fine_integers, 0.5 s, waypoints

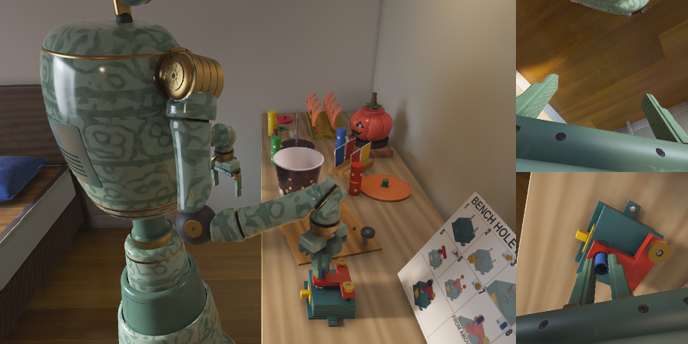R 154 -515 102, 0 0 -100, 99 -15 0, 18. L 346 40 31, 0 0 -100, 0 100 0, 110. Base. Camera -468 -922 773, 63 62 -48, 69 -72 -3
15412,-51546,10239,23857,20439,32,1773,34585,4042,3094,-1,-31411,-3,11000,0,0,0

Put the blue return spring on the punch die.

15342,-51490,9951,23854,20434,22,3273,34586,4055,3091,-1,-31413,0,11000,-4,-2,-3
